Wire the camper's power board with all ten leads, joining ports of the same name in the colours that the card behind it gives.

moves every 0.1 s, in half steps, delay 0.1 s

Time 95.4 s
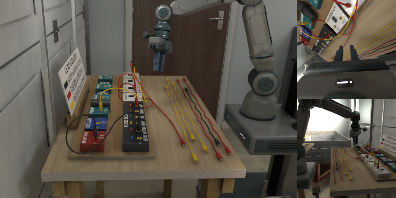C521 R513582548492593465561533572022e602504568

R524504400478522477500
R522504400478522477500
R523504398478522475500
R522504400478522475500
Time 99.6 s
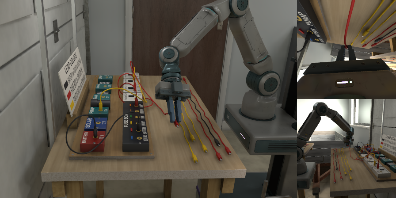C521 R524600469507574433593519531011e583514551

R477454524522478525500
R476456526522478525500
R476458526520476523500
R474462528520478523500
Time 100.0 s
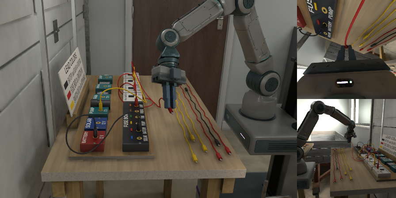C521 R519590475502584446582529548011e588512549

R472466530522478525500
R470468532522478525500
R470474532522478523500
R470478534520478523500
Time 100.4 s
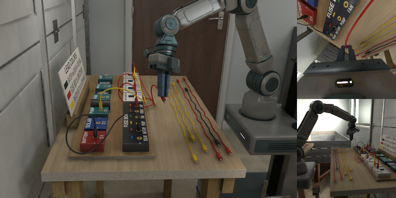C521 R513583481495591459568533566011e590511548

R468482536520478525500
R468484536520478525500
R468488536522478525500
R470492536522478525500
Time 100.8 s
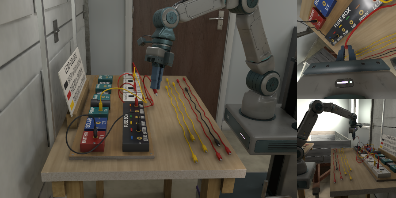C521 R507579488485594471550533580011e591510548

R470494538522478525500
R470498538520478525500
R470502538520478525500
R470508538522478525500
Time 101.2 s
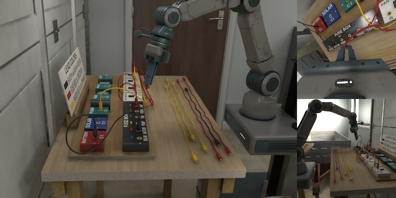C521 R500578496472594482531527591011e592509548

R472514534522478525500
R474520532522478525500
R478526529520478525500
R484534525520478525500
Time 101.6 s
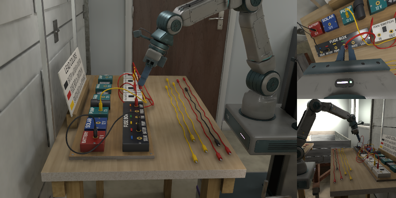C521 R495581503458590491512516598011e594508549

R489544519522478525500
R495550510520480523500
R498560506513486515500
R500562504509492507500
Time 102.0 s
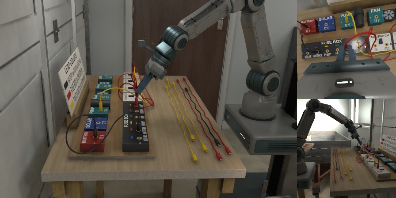C521 R493591507444583496496502600011e596508548

R500542502504498504500
hold
R502500502
hold
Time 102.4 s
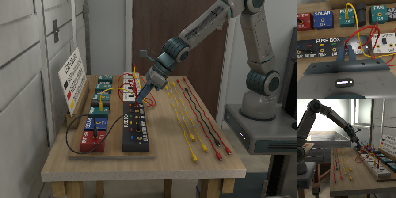C521 R493598507442581497494500600011e595509545

hold
R500508500
R500520498
R502524498
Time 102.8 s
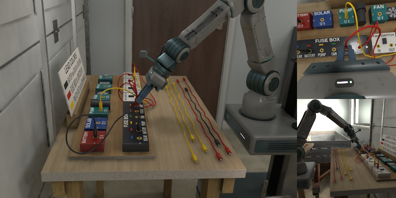C521 R493599507442582497494500600011e595509544

R502520500
R500514500
R500514500
R500514500
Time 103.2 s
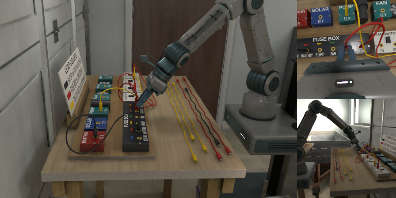C521 R493603507442581497494500600011e594510543

hold
hold
R500516500
R500522500
R500528502
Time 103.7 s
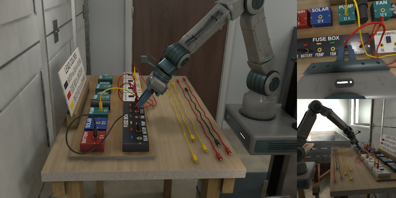C521 R493603507441581496494500600011e594510542

R500532502
hold
R500522502
hold
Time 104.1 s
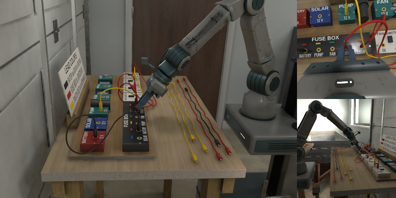C521 R493605507440580496493500600011e593511541

hold
R500510502
R500500502
R500498502
hold
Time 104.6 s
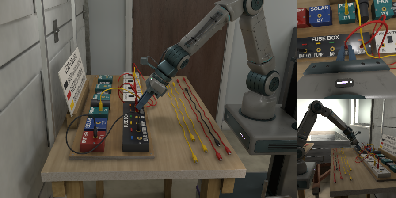C521 R493605507442581497494500600011e593511542

hold
R500498500500500500511
hold
hold
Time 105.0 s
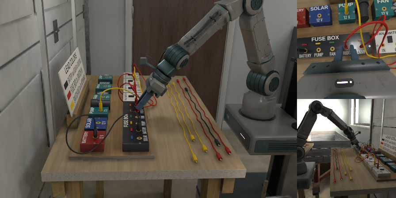C521 R493604507442582496494500600022e593511542

hold
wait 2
R520472507
R537444514502498498500
R543434521509490491500
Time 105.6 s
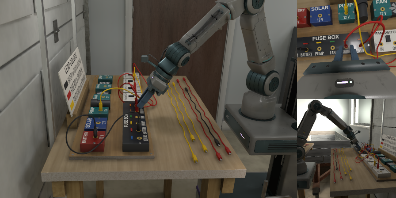C521 R495601507442582497493500600022e595510543

R534448524519482483500
R528456528525478478500
R528456534525476478500
R527460540525476478500
